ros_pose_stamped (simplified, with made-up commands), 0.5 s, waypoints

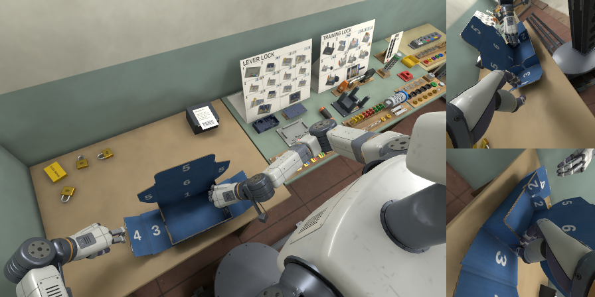R 383 10 40, 41 -21 -89, 32 94 -7, 0, tips 15 39 124, 19 51 126, 4 51 125, -13 51 122, -28 49 109. L 460 403 125, 0 0 -100, 7 100 0, 32, tips 17 -47 121, 21 -95 125, 4 -94 123, -9 -38 59, -21 -38 54. Base. Camera 197 306 934, 32 -43 -84, -67 -73 12
right_pose: {position: {x: 0.3829, y: 0.0104, z: 0.0399}, orientation: {x: 0.152, y: 0.960, z: -0.073, w: 0.225}}
right_gripper: {position: 0.0000}
right_thumb: {thumb_x: 0.0146, thumb_y: 0.0386, thumb_z: 0.1236}
right_index: {index_x: 0.0188, index_y: 0.0511, index_z: 0.1256}
right_middle: {middle_x: 0.0040, middle_y: 0.0509, middle_z: 0.1248}
right_ring: {ring_x: -0.0131, ring_y: 0.0507, ring_z: 0.1217}
right_little: {little_x: -0.0282, little_y: 0.0486, little_z: 0.1092}
left_pose: {position: {x: 0.4595, y: 0.4028, z: 0.1252}, orientation: {x: 0.034, y: 0.999, z: -0.001, w: 0.002}}
left_gripper: {position: 0.0320}
left_thumb: {thumb_x: 0.0167, thumb_y: -0.0473, thumb_z: 0.1214}
left_index: {index_x: 0.0209, index_y: -0.0949, index_z: 0.1254}
left_middle: {middle_x: 0.0043, middle_y: -0.0936, middle_z: 0.1234}
left_ring: {ring_x: -0.0094, ring_y: -0.0379, ring_z: 0.0592}
left_little: {little_x: -0.0213, little_y: -0.0376, little_z: 0.0545}
base: {forward: 0.0000, left: 0.0000, turn_left: 0.000}

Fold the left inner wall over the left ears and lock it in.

right_pose: {position: {x: 0.3827, y: 0.0094, z: 0.0368}, orientation: {x: 0.152, y: 0.960, z: -0.075, w: 0.222}}
right_gripper: {position: 0.0004}
right_thumb: {thumb_x: 0.0215, thumb_y: 0.0638, thumb_z: 0.1125}
right_index: {index_x: 0.0196, index_y: 0.0341, index_z: 0.1182}
right_middle: {middle_x: 0.0040, middle_y: 0.0459, middle_z: 0.1218}
right_ring: {ring_x: -0.0128, ring_y: 0.0493, ring_z: 0.1211}
right_little: {little_x: -0.0292, little_y: 0.0486, little_z: 0.1092}
left_pose: {position: {x: 0.4600, y: 0.3996, z: 0.0578}, orientation: {x: 0.054, y: 0.998, z: -0.040, w: -0.003}}
left_gripper: {position: 0.0359}
left_thumb: {thumb_x: 0.0170, thumb_y: -0.0484, thumb_z: 0.1204}
left_index: {index_x: 0.0209, index_y: -0.0985, index_z: 0.1254}
left_middle: {middle_x: 0.0043, middle_y: -0.0985, middle_z: 0.1251}
left_ring: {ring_x: -0.0095, ring_y: -0.0380, ring_z: 0.0588}
left_little: {little_x: -0.0205, little_y: -0.0382, little_z: 0.0558}
base: {forward: 0.0000, left: -0.0001, turn_left: 0.000}
